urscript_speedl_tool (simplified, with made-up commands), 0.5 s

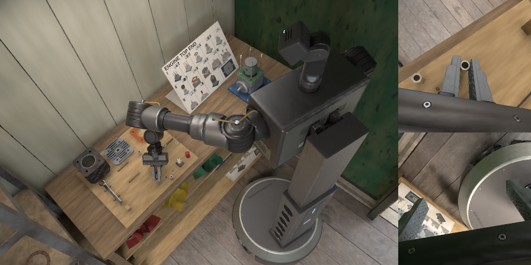R 519 1795 903, 0 100 0, 28 0 -96, 110. L -326 1414 620, -3 71 -70, -100 -1 3, 13. Base. Camera 2332, -8 85 52, 100 9 0

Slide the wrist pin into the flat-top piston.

right: speedl(in_tool([0.000, 0.000, 0.000, 0.00, 0.00, 0.00]), a=5)
right: rq_move(0)
left: speedl(in_tool([0.010, -0.035, -0.113, 0.08, -0.18, 0.14]), a=5)
left: rq_move(255)
set_base([0.000, 0.000, 0.000])
